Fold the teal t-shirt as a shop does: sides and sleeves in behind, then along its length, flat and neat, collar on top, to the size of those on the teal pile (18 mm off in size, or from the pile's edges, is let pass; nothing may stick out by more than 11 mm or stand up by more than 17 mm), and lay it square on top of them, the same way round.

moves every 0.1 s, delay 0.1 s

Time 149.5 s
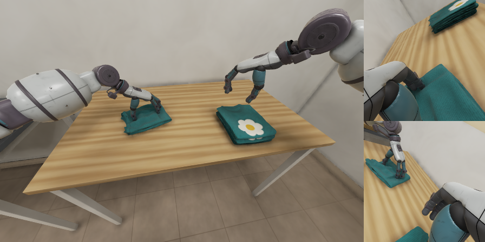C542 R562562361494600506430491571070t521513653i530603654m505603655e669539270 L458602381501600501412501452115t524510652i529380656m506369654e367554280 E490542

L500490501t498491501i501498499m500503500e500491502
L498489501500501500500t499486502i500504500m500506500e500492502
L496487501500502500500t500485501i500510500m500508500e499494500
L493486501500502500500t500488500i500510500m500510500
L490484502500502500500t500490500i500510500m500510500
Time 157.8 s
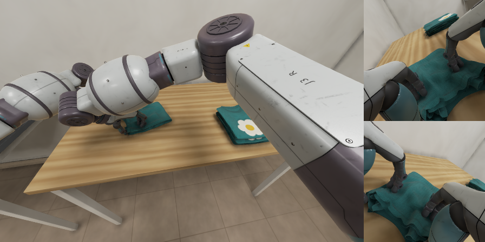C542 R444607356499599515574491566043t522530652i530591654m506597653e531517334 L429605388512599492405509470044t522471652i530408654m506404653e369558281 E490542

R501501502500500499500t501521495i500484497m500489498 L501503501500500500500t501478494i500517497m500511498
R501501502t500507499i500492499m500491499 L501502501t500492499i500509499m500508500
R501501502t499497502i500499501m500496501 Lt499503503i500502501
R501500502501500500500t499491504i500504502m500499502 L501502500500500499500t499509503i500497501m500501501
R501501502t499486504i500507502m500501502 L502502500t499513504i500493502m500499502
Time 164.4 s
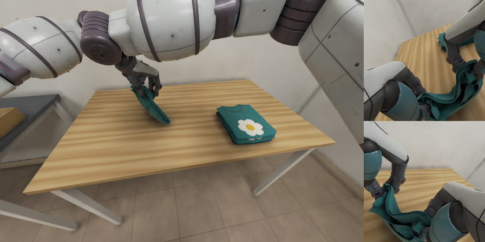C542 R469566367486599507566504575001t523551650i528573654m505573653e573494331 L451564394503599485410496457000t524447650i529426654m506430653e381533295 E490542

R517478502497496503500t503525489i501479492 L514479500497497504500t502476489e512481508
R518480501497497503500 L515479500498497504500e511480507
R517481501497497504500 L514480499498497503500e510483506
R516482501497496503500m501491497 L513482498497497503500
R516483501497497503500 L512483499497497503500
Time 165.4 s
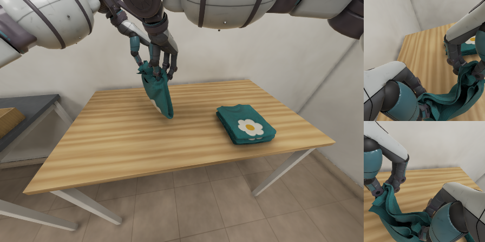C542 R485547367475597495555519581001t524551651i530573654m506572654e597493325 L465546392493597475417481448000t523447651i529426654m506430653e392519302 E490542

R505495499 L505495499499499501500
hold
hold
hold
hold
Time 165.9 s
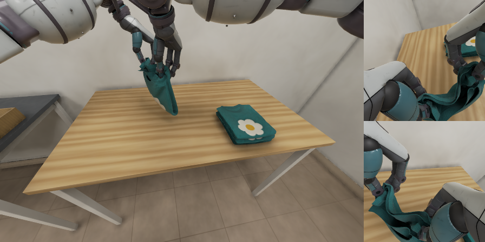C542 R487545367474596493554521582001t523551651i529573654m506572654e599493324 L466544392493596474417479448000t523447651i529426654m506430653e393517302 E490542

hold
L500499500
L500499500
R500500500
hold
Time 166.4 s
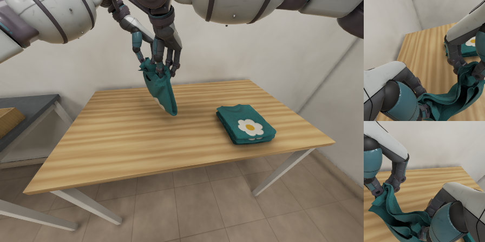C542 R487545367474596493554521582001t523551651i529573654m506572654e599493324 L466544392493596474417480448000t523447651i529426654m506430653e393517302 E490542

hold
hold
hold
hold
hold
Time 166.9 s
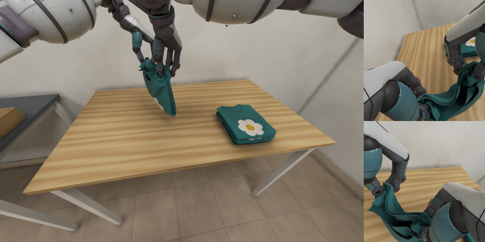C542 R487545367474596493554521582001t523551651i529573654m506572654e599493324 L466543392493596474417480448000t523447651i529426654m506430653e393517302 E490542

hold
hold
hold
hold
hold
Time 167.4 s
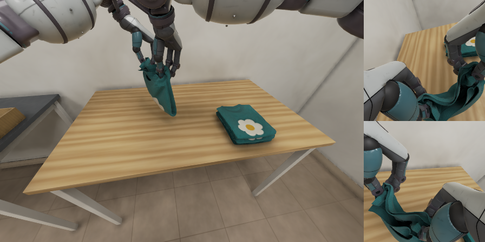C542 R487545367474596493554521582001t523551651i529573654m506572654e599493324 L466544392493596474417480448000t523447651i529426654m506430653e393517302 E490542

R504499498500497500500e505498497 L501499496500497500500
R507498496500494500500e512499495 L502498492500495500500e489495493
R510496495500492500500e516501494 L502497488500493500500
R511496494500492500500 L503496486499491500500
R512497493499491501500 L503497485499490500500
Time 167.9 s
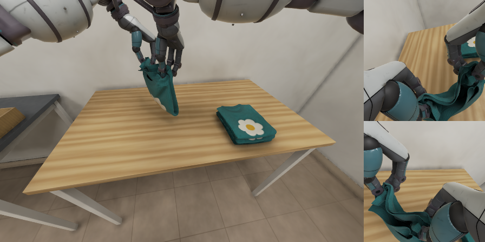C542 R491544365474596491546520586001t524551651i528573654m506572654e605493322 L467543388495596473422479441000t523447650i529426654m506430653e388516298 E490542

R512497493499490501500 L502497485500490500500
R512497493499489500500 L503497483500489500500
R512497492499488500500 L503496480499488500500
R511497490499487501500 L502497478499488500500
R512497490499487501500 L503497478499488500500e484492484
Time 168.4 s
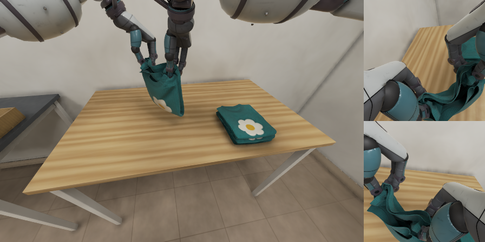C542 R496542361476596486530521593001t524551651i528573654m506571654e613496319 L469541379499596472434478428000t523447650i529426654m506430653e382514293 E490542

R512497490498488500500 L503497477499487500500
R510497489498487500500e517503491 L503497475499487500500
R509498489499487500500 L503498474499487500500
R509498489499487500500 L502498474499487500500
R508498489499487500500 L503498473499488500500
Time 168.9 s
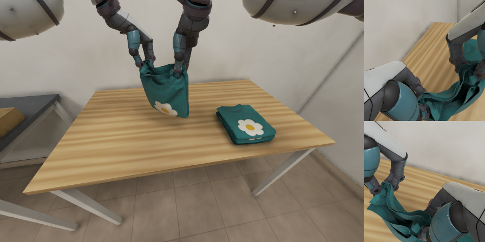C542 R503541355480596478505523597001t524551651i528573654m506571654e625500314 L471540365507596472456477413000t522447650i530426654m506430653e372510283 E490542

R507498489499487501500 L503499473499488500500e489489484
R506498489499487500500 L503498473499488500500e490490485
R506499488499488500500 L502497474499488500500e491491486
R504499489499489500500 L502499475499489500500
R504499489498489500500 L502500476498490500500
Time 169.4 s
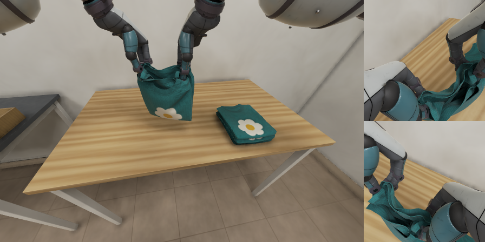C542 R506540348486595474482524595001t525551651i528573654m506571654e630503311 L472539350513595473477477406000t522447650i530426654m506430653e366505275 E490542

R503500490498490500500 L502500478498490500500
R503500491499491500500 L502499480499491500500
R502500492499492500500 L502499481500492500500
R501499493500494500500 L501500483499494500500
R500500496500497500500 L500500491499497500500
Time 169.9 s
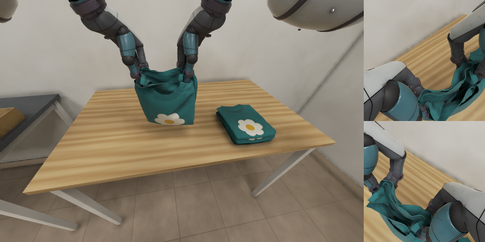C542 R508540343491595470466525591001t525551651i528573654m506570654e633505310 L473539339518595475493476403000t522447650i530426654m506430653e363504270 E490542

Ri501477491 L500500498
Lm500508496
R500500500
hold
Rm500491496
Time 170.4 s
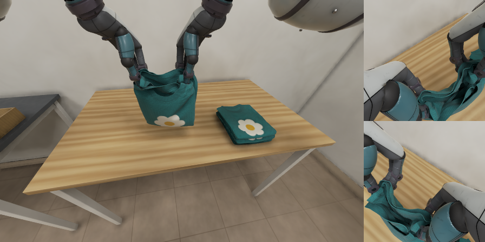C542 R508540342491595470464525590001t526550652i531572655m506570654e633505310 L474539338518595474495475403000t522447650i530427654m506430653e363503270 E490542

hold
R500499499 L499500499
hold
R500500500500499500500t500528487
hold
